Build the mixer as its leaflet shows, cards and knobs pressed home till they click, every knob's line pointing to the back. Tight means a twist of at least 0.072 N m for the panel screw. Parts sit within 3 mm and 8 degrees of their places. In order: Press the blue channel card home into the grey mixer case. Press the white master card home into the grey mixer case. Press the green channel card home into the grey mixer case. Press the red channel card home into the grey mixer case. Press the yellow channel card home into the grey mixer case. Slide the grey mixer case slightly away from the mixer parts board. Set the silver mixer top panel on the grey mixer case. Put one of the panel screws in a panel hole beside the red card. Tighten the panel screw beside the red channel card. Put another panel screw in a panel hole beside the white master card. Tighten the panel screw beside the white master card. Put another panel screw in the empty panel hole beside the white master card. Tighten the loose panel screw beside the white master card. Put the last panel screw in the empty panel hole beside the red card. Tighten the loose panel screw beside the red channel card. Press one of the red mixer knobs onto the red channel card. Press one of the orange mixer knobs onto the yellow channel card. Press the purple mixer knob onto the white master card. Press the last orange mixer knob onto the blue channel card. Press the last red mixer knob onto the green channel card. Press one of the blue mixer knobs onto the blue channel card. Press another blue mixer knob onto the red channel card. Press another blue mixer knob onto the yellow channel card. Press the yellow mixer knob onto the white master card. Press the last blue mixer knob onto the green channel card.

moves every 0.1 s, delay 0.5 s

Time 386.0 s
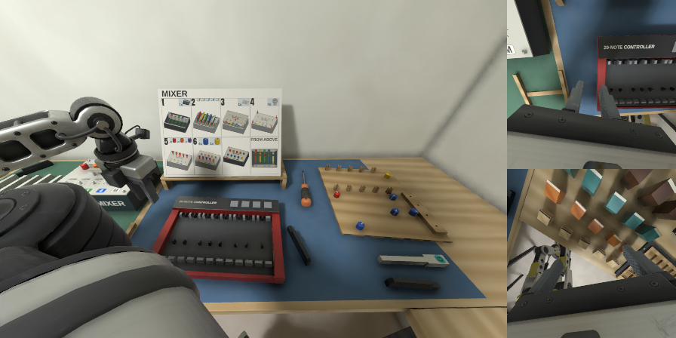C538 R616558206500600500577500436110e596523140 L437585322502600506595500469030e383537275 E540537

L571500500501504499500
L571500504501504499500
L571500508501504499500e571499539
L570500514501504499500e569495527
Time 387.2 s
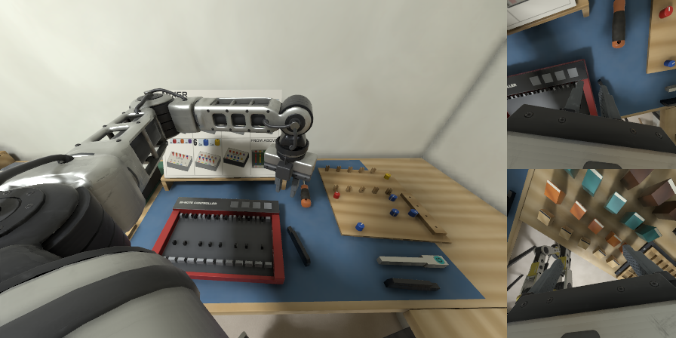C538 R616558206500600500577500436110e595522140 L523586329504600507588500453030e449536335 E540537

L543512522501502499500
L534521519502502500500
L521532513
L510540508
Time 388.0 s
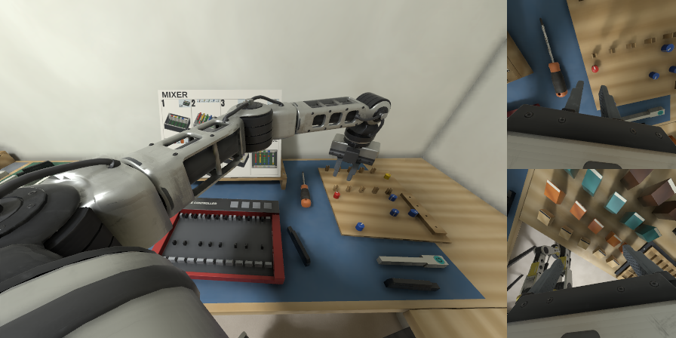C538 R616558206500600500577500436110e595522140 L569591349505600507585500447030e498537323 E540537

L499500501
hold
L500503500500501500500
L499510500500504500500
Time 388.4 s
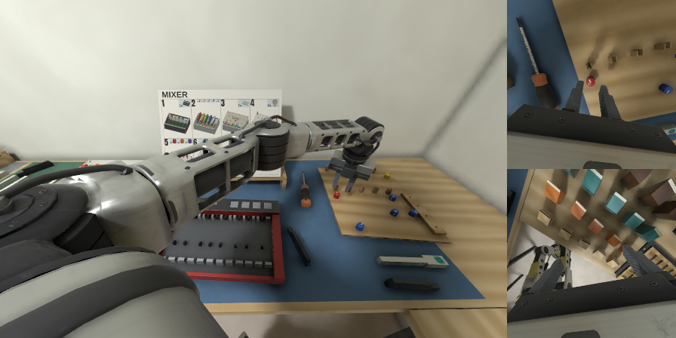C538 R616558206500600500577500436110e595522140 L572606351505600508584500446030e503545318 E540537

L499516500500505500500
L499517501500503500500
L500514500
hold
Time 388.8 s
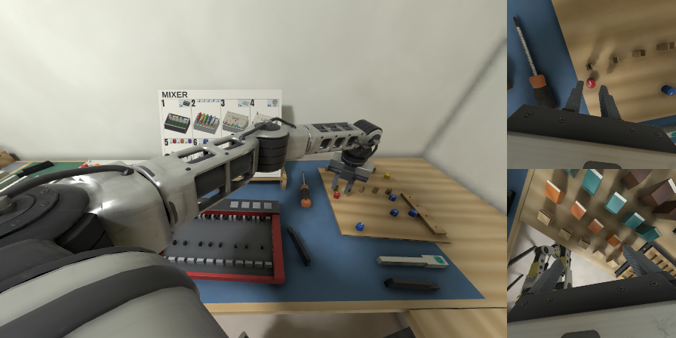C538 R616558206500600500577500436110e595522140 L572606351505599509584500446030e503545318 E540537

L501502500
L501500500500500500470
hold
hold
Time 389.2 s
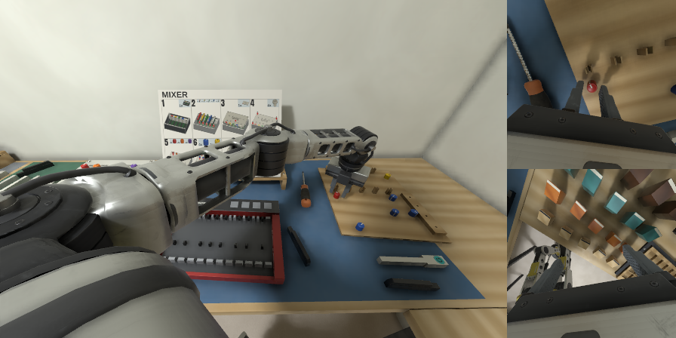C538 R616558206500600500577500436110e595522140 L571612352505600508582500442030e503548318 E540537

hold
hold
hold
L500488500
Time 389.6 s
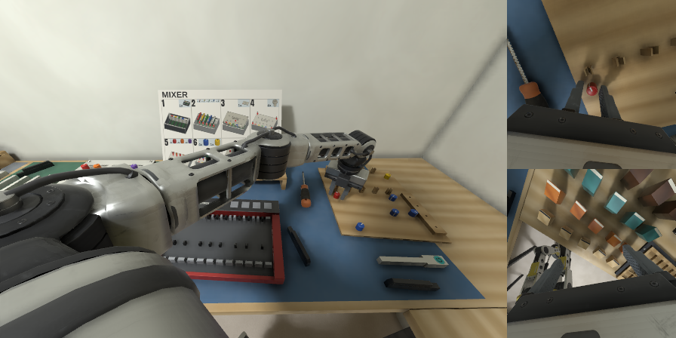C538 R616558206500600500577500436110e595522140 L572614352505600508581501442030e504549317 E540537

L500474500
L500460500
L498452500
L490447496
L481449491
L469467485
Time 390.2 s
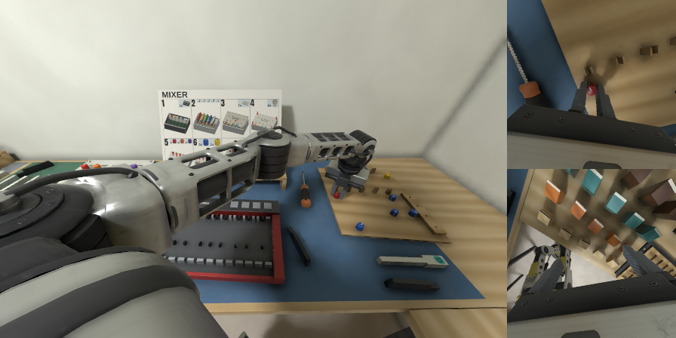C538 R616558206500600500577500436110e595522140 L572612351505600508582501442018e503548317 E540537

L460488480
L453499477
L446501473
L439501470
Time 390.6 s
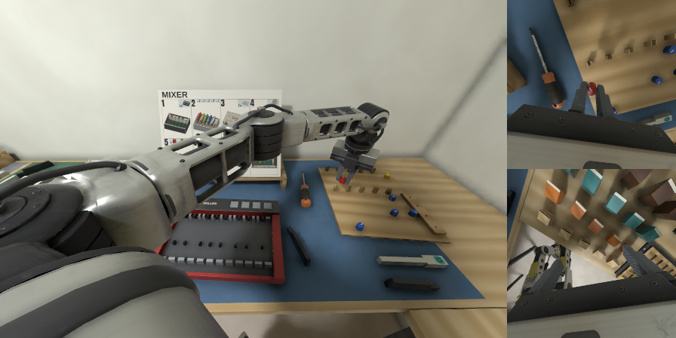C538 R616559206500600500577500436110e595522140 L569590350506599509581501442018e495536324 E540537

L436502469499501501500
L436502469e441499502
L437502470
L436501473
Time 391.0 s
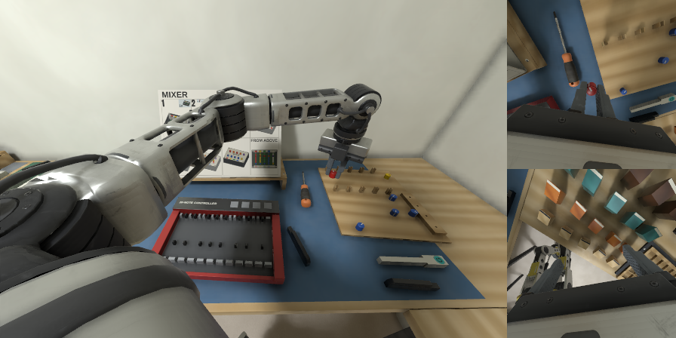C538 R616558206500600500577500436110e595522140 L552584342506599509581501442018e473535333 E540537

L433500480
L431501487
L430501493499501500500
L430501497
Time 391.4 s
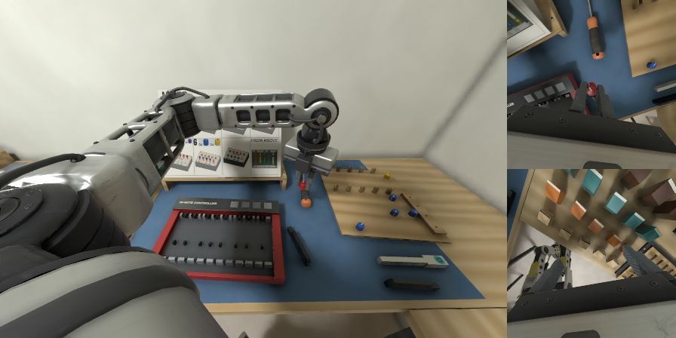C538 R616558206500600500577500436110e596523140 L525583329506599509581501441018e448534335 E540537

L430501498
L430501498499501501500
L430501499
Re500499500 L430501499e457506418
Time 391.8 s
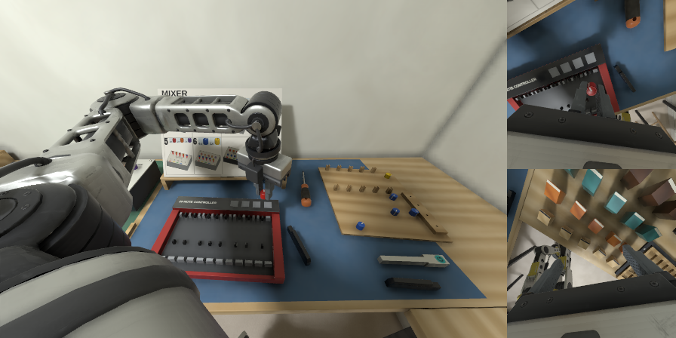C538 R616558206500600500577500436110e596523140 L497583321506599509581500441018e418535325 E540537

L430500499e469508418
Re499498500 L430500500e483508422
L430500503500501501500e491505433
L431500508e497505448
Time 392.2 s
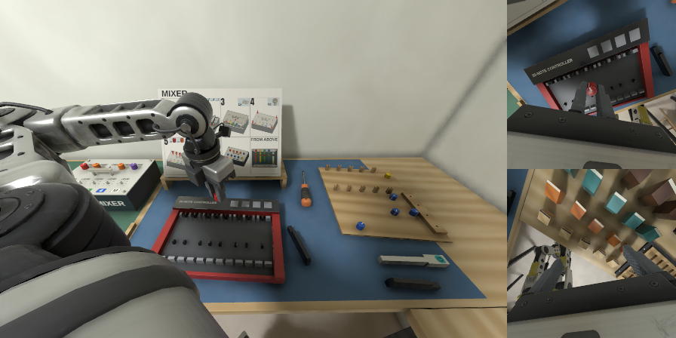C538 R616558206500600500577500436110e596523140 L471583321506599508580500440018e396535305 E540537

L431500513e501504468
L433500518e501502483
L434500523e500500496
L435500528500501501500e499497508
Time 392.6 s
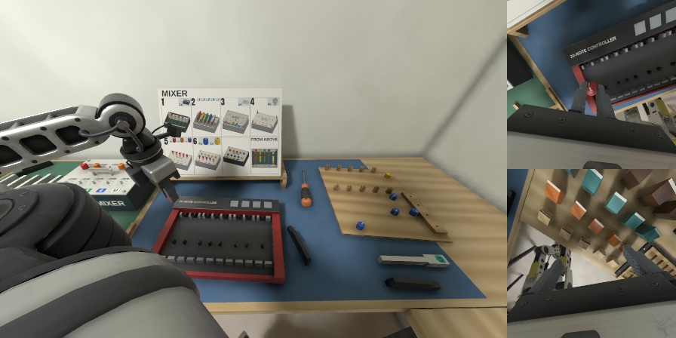C538 R616558206500600500577500436110e596522140 L437583320506599508580500440018e382539264 E540537

L436501531e499498520
L439501534e499496528
L443501540e501494539
L450500547501501501500e505496549
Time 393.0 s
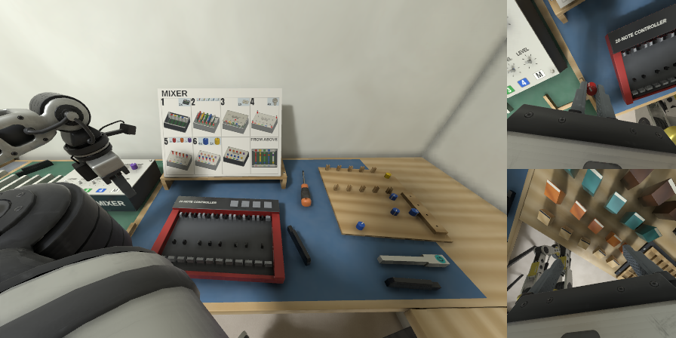C538 R616557206500600500577500436110e596522140 L409583326506599508579500439018e382540255 E540537

L464500555501502501500
L478502555500502501500
L491502545500502501500
L498501531
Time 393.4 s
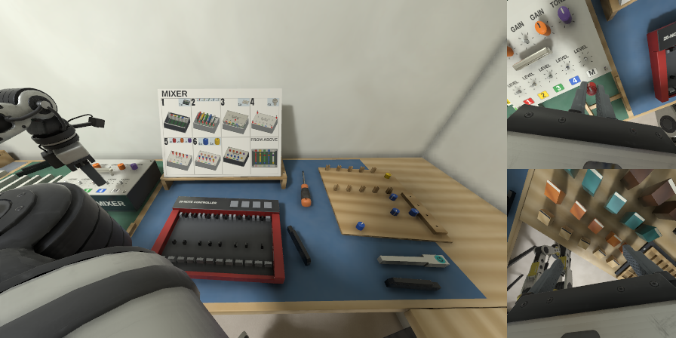C538 R616557206500600500577500436110e596522140 L385583337507600507579499439018e382539261 E540537

L500500516
hold
hold
hold
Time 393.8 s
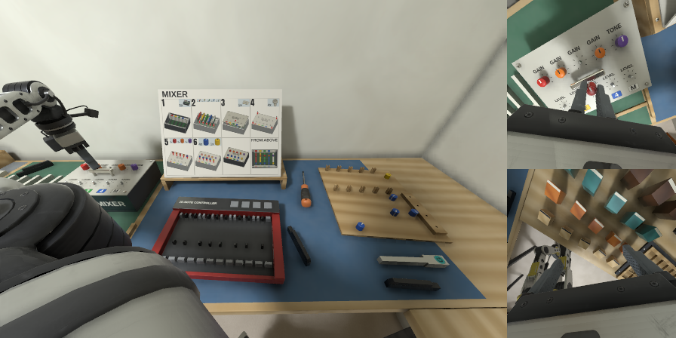C538 R616558206500600500577500436110e595522140 L368584360507599507577499437018e387536289 E540537

hold
L502510502
L504520503
L503522503
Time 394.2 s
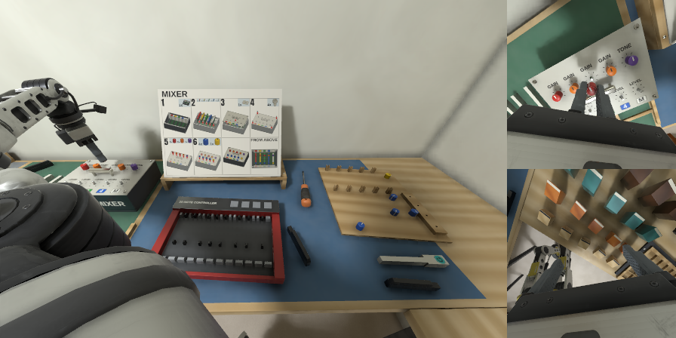C538 R616558206500600500577500436110e595522140 L368584365506599508577500436018e389536294 E540537

L501519501
L500517500
L500515500
L500513500
hold
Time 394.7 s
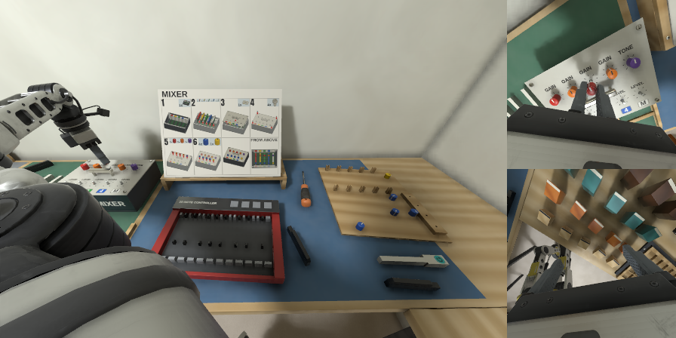C538 R616558206500600500577500436110e595522140 L369589366506600508577500436018e390537294 E540537

L500513500
hold
L500511500
L500505500
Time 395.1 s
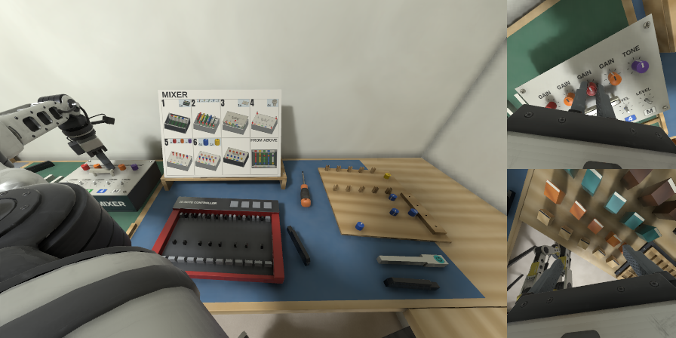C537 R616559207500600500577500436110e595522141 L368594367506599509577501436018e389537295 E540537

L500499500e500502501
L500498500e501504500
L500497500500500500511e500502499
hold
hold
